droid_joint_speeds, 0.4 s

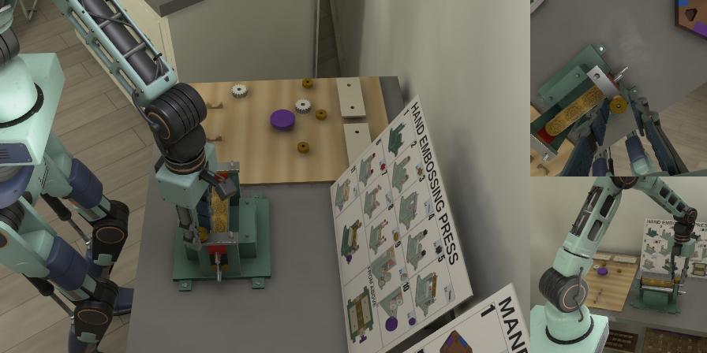R joints 31 32 -8 96 5 52 -18, 440 -314 156, 0 0 -100, -39 -92 0, 36. Torso joints 418. Base. Camera 575 -966 1046, -1 65 -76, 100 -2 -3

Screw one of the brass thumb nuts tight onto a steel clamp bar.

[0.37, 0.00, 0.50, -0.01, -0.33, 0.01, -1.98, 0.74, 0.000, 0.000, 0.000, 0.000]
